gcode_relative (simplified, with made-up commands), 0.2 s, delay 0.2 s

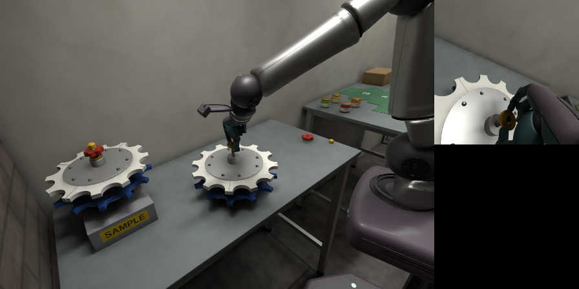R 499 110 1014, -1 -1 -100, 77 -63 0, 17, tips 17 24 107, 17 68 108, 6 45 63, -10 43 56, -22 42 51. Base. Camera 128 619 1374, 57 -67 -48, -79 -61 -8

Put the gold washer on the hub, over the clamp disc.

G91 G1 X-0.1 Y0.6 Z-11.2 A0.6 B-0.5 C-0.1 S1.6
